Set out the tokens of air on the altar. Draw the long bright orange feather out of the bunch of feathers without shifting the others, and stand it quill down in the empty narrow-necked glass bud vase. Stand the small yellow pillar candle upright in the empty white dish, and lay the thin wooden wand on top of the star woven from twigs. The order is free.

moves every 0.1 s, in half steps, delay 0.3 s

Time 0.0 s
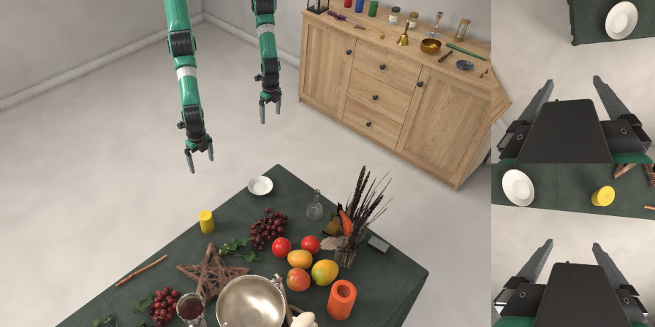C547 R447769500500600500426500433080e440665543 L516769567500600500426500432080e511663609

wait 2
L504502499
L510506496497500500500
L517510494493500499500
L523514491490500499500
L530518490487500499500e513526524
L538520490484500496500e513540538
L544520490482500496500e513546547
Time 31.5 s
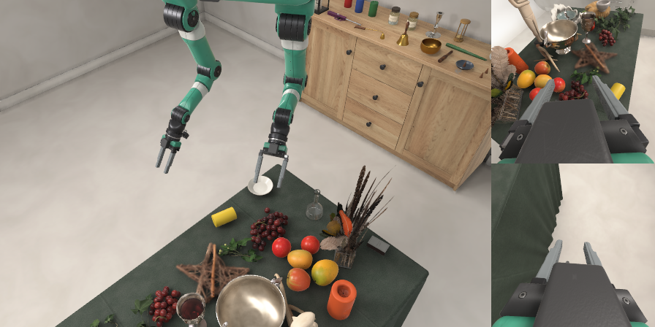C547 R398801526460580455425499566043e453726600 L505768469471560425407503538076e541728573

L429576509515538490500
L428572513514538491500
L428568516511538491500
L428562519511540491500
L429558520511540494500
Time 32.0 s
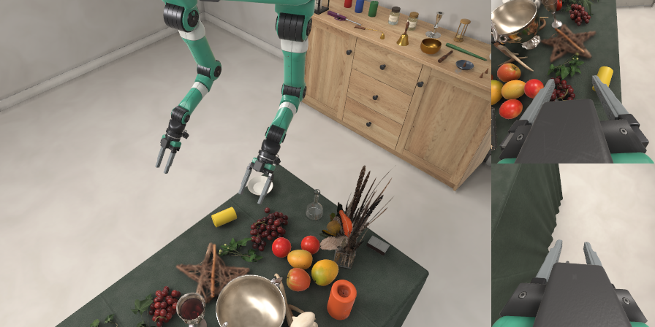C547 R398801526460580455425499566043e453726600 L489786470458571443423505563076e538731560

L429552523511540494500
L434546527510538496500
L445536524508532497500
L461526520507524499500
L479514510
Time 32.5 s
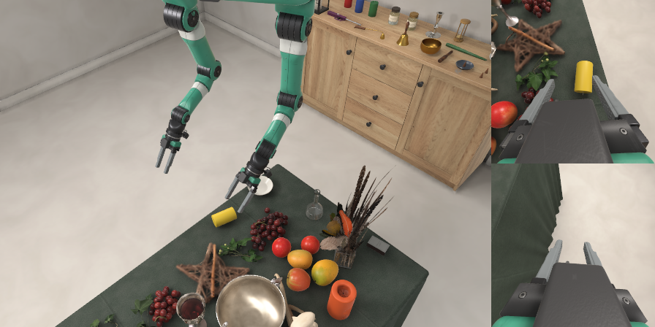C547 R398801526460580455425499566043e453726600 L472799474447577464446502584076e532731548

hold
hold
hold
L500516494
L500536492500502500500
L497554489
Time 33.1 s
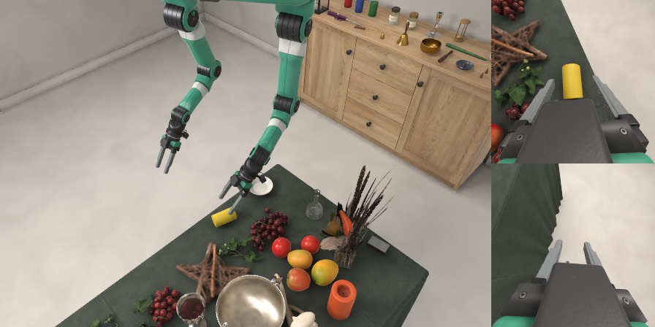C547 R398801526460580455425499566043e453726600 L467803477444578472455500589076e530731543

L496560490
L496558493
L496552496
L496546496
L496538499
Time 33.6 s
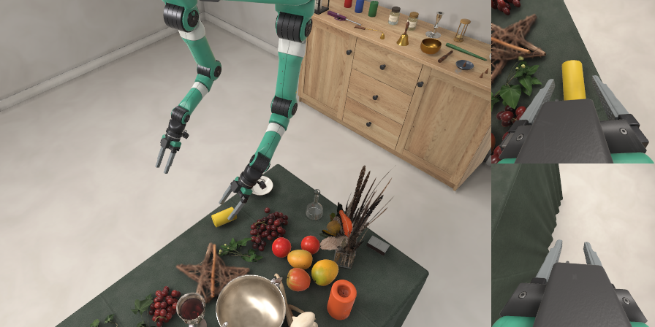C547 R398801526460580455425499566043e453726600 L466812475444578473456500590076e525729535

L499524499
L500512500
hold
hold
hold
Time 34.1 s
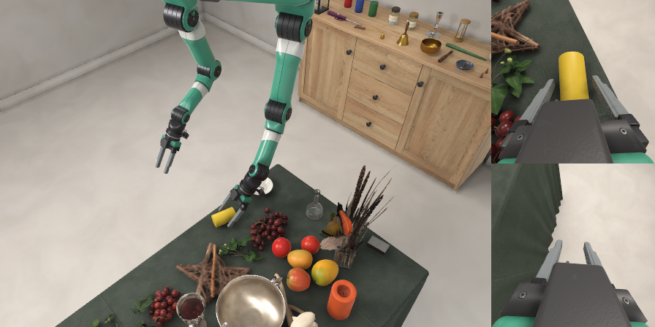C547 R398801526460580455425499566043e453726600 L466821475444578472456500590076e520726526

L501500501501500499466
hold
hold
hold
hold
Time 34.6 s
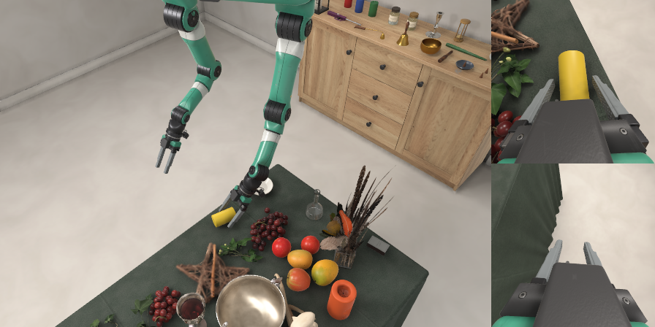C547 R398801526460580455425499566043e453726600 L466821474444578473456500590076e520726526

hold
hold
hold
L497476500
L497454500
L506442503493506496500
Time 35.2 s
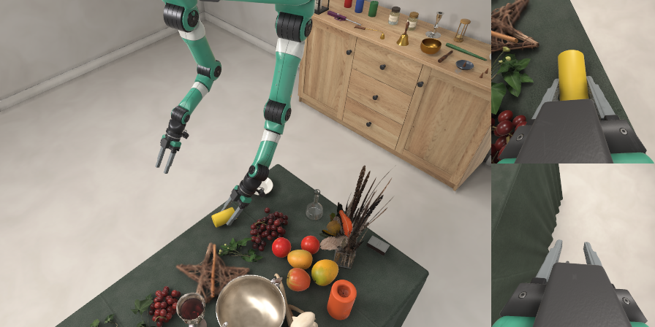C547 R398801526460580455425499566043e453726600 L466821475444579473456500590051e520726526

L516448504486514489500
L520466506479522482500
L521486504476526476500
L521498504476528476500
L521502504476530476500
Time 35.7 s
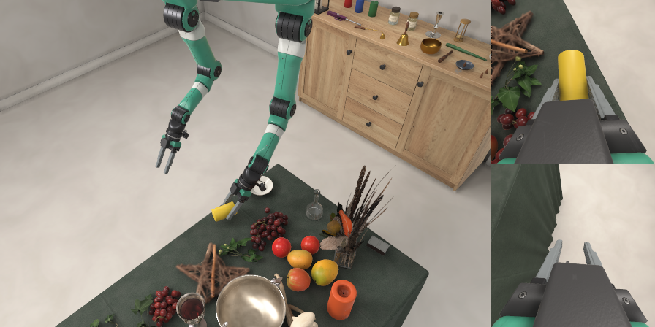C547 R398801526460580455425499566043e453726600 L468811475448580472463509593051e527730538

L521502504476530476500
L520502503476528476500
L520500503476528476500
L520500503476530476500
L520498500476530476500
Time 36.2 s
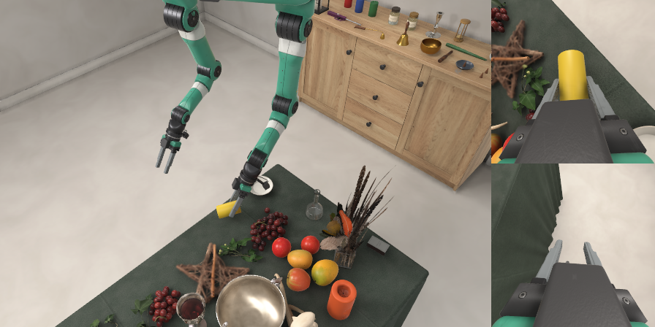C547 R398801526460580455425499566043e453726600 L473811476457584467489532594051e529731542

L520498500476530476500
L518496498477528478500
L518496498479530476500
L517494497479530476500
L517494497477530475500
